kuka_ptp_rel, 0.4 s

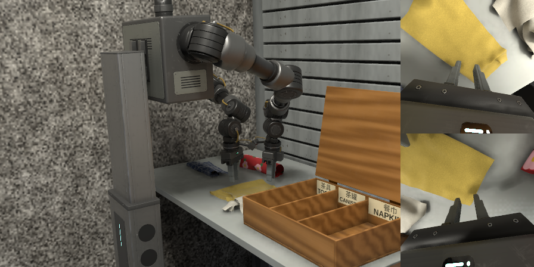R joints 68 -4 -116 62 -55 -6 34, 481 -2 50, -3 7 -100, 83 56 2, 30. L joints 58 9 -108 98 -69 -35 117, 338 53 59, 2 -4 -100, -87 -50 0, 30. Torso joints 929. Base. Camera -636 -1492 639, 46 86 -21, 87 -48 -6

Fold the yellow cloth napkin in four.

R: PTP_REL {A1 -1.21, A2 4.21, A3 4.75, A4 1.47, A5 -0.61, A6 -1.54, A7 10.23}
L: PTP_REL {A1 3.34, A2 4.61, A3 1.27, A4 -7.91, A5 7.25, A6 8.37, A7 -28.92}
